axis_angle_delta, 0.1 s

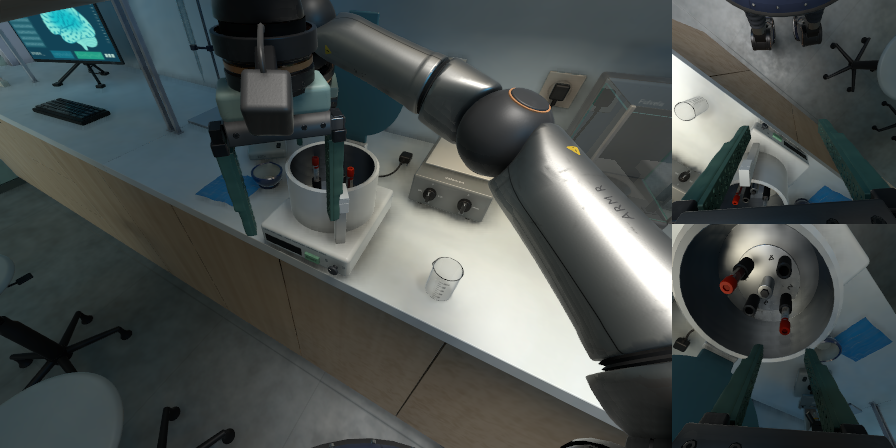R 654 -115 232, 37 -4 -93, 11 99 0, 48. L 346 -32 307, 0 0 -100, 0 100 0, 80. Camera 119 -21 514, 69 -18 -70, -26 -97 0

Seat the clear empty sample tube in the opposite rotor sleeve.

right position: -2.3 -0.4 4.1; rotation: -0.66 0.08 -0.74 0.1
left position: 0.0 0.0 0.0
